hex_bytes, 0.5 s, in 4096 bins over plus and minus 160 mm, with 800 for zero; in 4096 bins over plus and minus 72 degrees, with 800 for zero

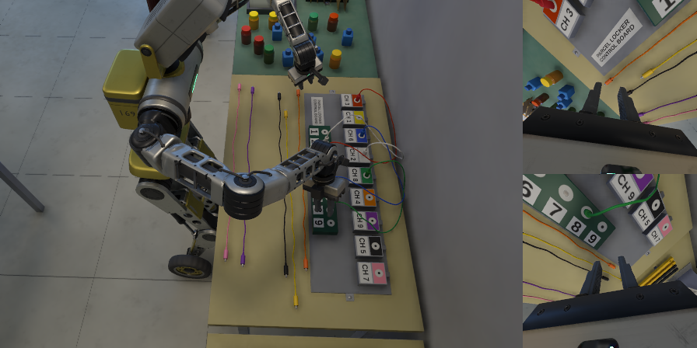R 190 1061 535, 12 94 -33, 80 -28 -53, 30. L 165 1061 1046, 13 94 31, -85 26 -46, 30. Base. Camera 1205, 0 85 53, 100 0 0

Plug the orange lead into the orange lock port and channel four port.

5397B6A9E7E669C64EB9D6C2802A5181B68C98FB9D800800800
